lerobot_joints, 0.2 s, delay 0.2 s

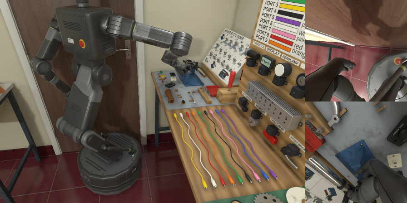R joints 65 67 -103 109 9 -60 -72, 480 -434 920, 89 -46 -7, -5 6 -100, 24, tips 15 20 125, 16 74 126, 6 44 76, -10 40 66, -21 39 59. L joints -44 6 1 76 3 -39 89, -70 257 531, -11 -55 -83, 5 -84 54, 96, tips 15 12 123, 21 -106 124, 4 -106 125, -13 -107 122, -28 -104 102. Torso joints 383. Base. Camera -747 -974 1484, 69 49 -54, 58 -82 0
{"right_j1.pos": 64.6, "right_j2.pos": 67.2, "right_j3.pos": -103.1, "right_j4.pos": 108.5, "right_j5.pos": 8.9, "right_j6.pos": -60.0, "right_j7.pos": -71.8, "right_grip.pos": 25, "right_thumb_x.pos": 15.2, "right_thumb_y.pos": 20.2, "right_thumb_z.pos": 124.8, "right_index_x.pos": 15.5, "right_index_y.pos": 73.7, "right_index_z.pos": 125.6, "right_middle_x.pos": 5.9, "right_middle_y.pos": 44.0, "right_middle_z.pos": 76.4, "right_ring_x.pos": -9.7, "right_ring_y.pos": 39.7, "right_ring_z.pos": 65.9, "right_little_x.pos": -21.4, "right_little_y.pos": 39.1, "right_little_z.pos": 59.4, "left_j1.pos": -44.2, "left_j2.pos": 6.4, "left_j3.pos": 1.4, "left_j4.pos": 76.4, "left_j5.pos": 3.4, "left_j6.pos": -39.2, "left_j7.pos": 89.2, "left_grip.pos": 100, "left_thumb_x.pos": 15.1, "left_thumb_y.pos": 12.0, "left_thumb_z.pos": 123.1, "left_index_x.pos": 21.1, "left_index_y.pos": -105.7, "left_index_z.pos": 124.2, "left_middle_x.pos": 4.0, "left_middle_y.pos": -106.2, "left_middle_z.pos": 125.3, "left_ring_x.pos": -12.5, "left_ring_y.pos": -106.9, "left_ring_z.pos": 121.6, "left_little_x.pos": -28.1, "left_little_y.pos": -104.4, "left_little_z.pos": 102.2, "t1.pos": 383.4, "forward.pos": 0.0, "left.pos": 0.0, "turn_left.pos": 0.0}

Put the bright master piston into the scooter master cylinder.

{"right_j1.pos": 64.0, "right_j2.pos": 66.1, "right_j3.pos": -102.1, "right_j4.pos": 108.7, "right_j5.pos": 10.8, "right_j6.pos": -65.9, "right_j7.pos": -68.6, "right_grip.pos": 25, "right_thumb_x.pos": 15.2, "right_thumb_y.pos": 20.3, "right_thumb_z.pos": 124.8, "right_index_x.pos": 15.4, "right_index_y.pos": 73.5, "right_index_z.pos": 125.6, "right_middle_x.pos": 5.9, "right_middle_y.pos": 43.1, "right_middle_z.pos": 74.7, "right_ring_x.pos": -9.8, "right_ring_y.pos": 39.9, "right_ring_z.pos": 65.4, "right_little_x.pos": -21.2, "right_little_y.pos": 39.3, "right_little_z.pos": 59.4, "left_j1.pos": -44.2, "left_j2.pos": 6.4, "left_j3.pos": 1.4, "left_j4.pos": 76.4, "left_j5.pos": 3.4, "left_j6.pos": -39.2, "left_j7.pos": 89.2, "left_grip.pos": 100, "left_thumb_x.pos": 15.1, "left_thumb_y.pos": 12.0, "left_thumb_z.pos": 123.1, "left_index_x.pos": 21.1, "left_index_y.pos": -105.7, "left_index_z.pos": 124.2, "left_middle_x.pos": 4.0, "left_middle_y.pos": -106.2, "left_middle_z.pos": 125.3, "left_ring_x.pos": -12.5, "left_ring_y.pos": -106.9, "left_ring_z.pos": 121.5, "left_little_x.pos": -28.1, "left_little_y.pos": -104.4, "left_little_z.pos": 102.2, "t1.pos": 383.4, "forward.pos": 0.3, "left.pos": 0.0, "turn_left.pos": 0.0}
